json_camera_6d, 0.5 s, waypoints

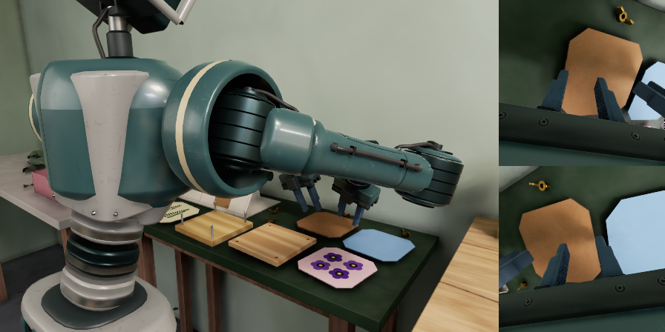R 272 137 984, -2 81 59, 69 44 -58, 37. L 183 121 1065, 39 90 17, 67 -15 -72, 38. Base. Camera 434, -2 -97 -25
{"right": {"position": [0.272, 0.137, 0.984], "rotation": [0.727, -0.391, 0.565, 0.687, 0.443, -0.576], "gripper": 0.037}, "left": {"position": [0.183, 0.121, 1.065], "rotation": [0.627, -0.400, 0.669, 0.673, -0.154, -0.723], "gripper": 0.038}, "base": [0.000, 0.000, 0.000]}

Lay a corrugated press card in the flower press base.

{"right": {"position": [0.267, 0.161, 0.990], "rotation": [0.721, -0.392, 0.572, 0.693, 0.441, -0.571], "gripper": 0.037}, "left": {"position": [0.182, 0.144, 1.075], "rotation": [0.626, -0.400, 0.670, 0.674, -0.155, -0.722], "gripper": 0.038}, "base": [0.000, 0.000, 0.000]}
